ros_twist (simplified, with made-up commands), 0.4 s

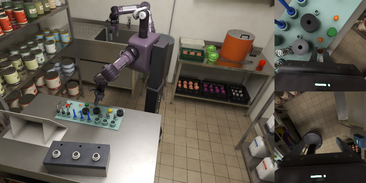R 484 -241 354, 0 0 -100, 0 -100 0, 110. L 260 418 46, 23 25 -94, 74 -68 0, 17. Base. Camera -505 1290 1109, 32 -71 -63, -89 -45 6

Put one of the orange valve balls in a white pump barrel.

right_twist: {linear: {x: -0.001, y: 0.000, z: 0.000}, angular: {x: 0.00, y: 0.00, z: 0.00}}
right_gripper: {position: 0.110}
left_twist: {linear: {x: -0.108, y: 0.141, z: 0.116}, angular: {x: 0.00, y: -0.01, z: 0.31}}
left_gripper: {position: 0.012}
cmd_vel: {linear: {x: 0.000, y: 0.000}, angular: {z: 0.000}}
